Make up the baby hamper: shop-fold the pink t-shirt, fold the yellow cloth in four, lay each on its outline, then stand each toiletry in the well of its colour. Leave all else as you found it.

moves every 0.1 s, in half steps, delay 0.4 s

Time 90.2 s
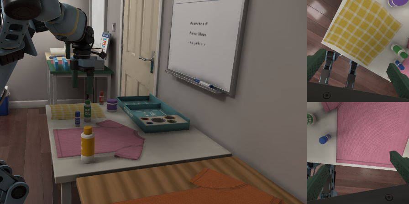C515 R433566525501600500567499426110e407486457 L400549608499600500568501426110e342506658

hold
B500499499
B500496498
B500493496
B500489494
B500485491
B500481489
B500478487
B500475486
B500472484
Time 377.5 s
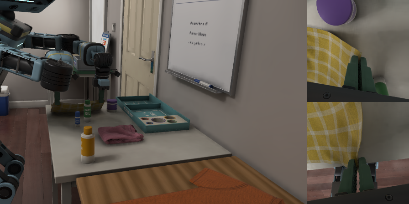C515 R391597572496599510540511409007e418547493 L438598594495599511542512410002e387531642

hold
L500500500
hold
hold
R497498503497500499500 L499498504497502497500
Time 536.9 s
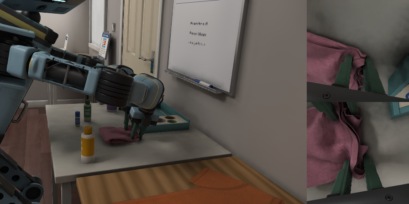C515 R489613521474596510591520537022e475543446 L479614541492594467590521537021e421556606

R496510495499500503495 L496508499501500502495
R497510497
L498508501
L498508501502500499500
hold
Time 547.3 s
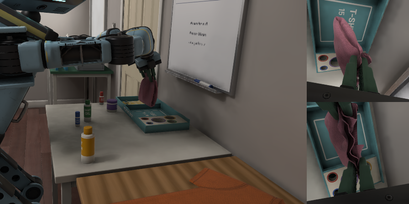C515 R503563587527591532586462536007e471521496 L493565607545589489585462535006e400533645

R524510513504502492500 L523512511504500492500
R520514510502500495500 L520516508
R518520509502500495500 L516520509501498497500
R515524507502500495500 L515522507501498496500
R517526505 L515524506502500495500
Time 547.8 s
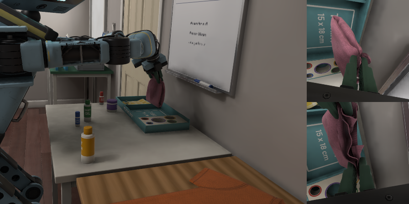C515 R513566596534587535582454534007e467523505 L503567616551585491582454533006e402534643

R515524506501500496500 L515526506
R513524506502500495500 L512524504501500497500
R510522505 L510522505502500495500
R507516502503500497500 L506516504502500495500
R503510503501500496500 L503510503501500496500
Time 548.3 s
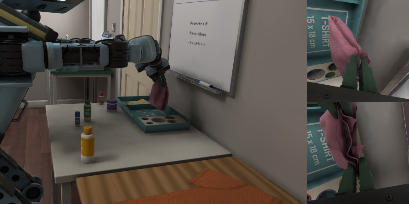C515 R518571598538585536580451533007e466526508 L507572618554584493580451533006e403537642

hold
hold
hold
hold
hold
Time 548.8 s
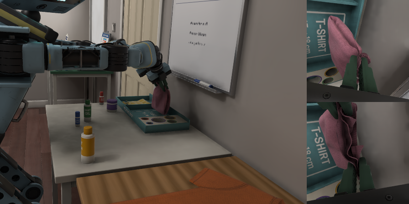C515 R520576599541583538578447533007e465530509 L509577619557582494579447532006e403540641

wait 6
R502500499502500499500 L502500499
R504500501503500497500 L504500501501500497500
R504500501502500495500 L505500502502500495500
R508500504502500493500 L508500504504500492500
R512500504504500492500 L512500504504500492500
R515500506504500492500 L514500504504500492500
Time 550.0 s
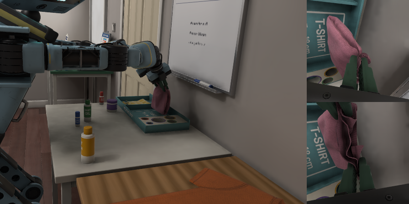C515 R521576600541583538578447532007e465530509 L510577619558581494578447532006e403540641

R516500503504502492500 L515500506504500492500
R513500506504500492500 L515500506504498492500
R512500504502500493500 L513500506502498493500
R512500504502500493500 L510500503502500493500
R508502504504500494500 L508500504504500492500
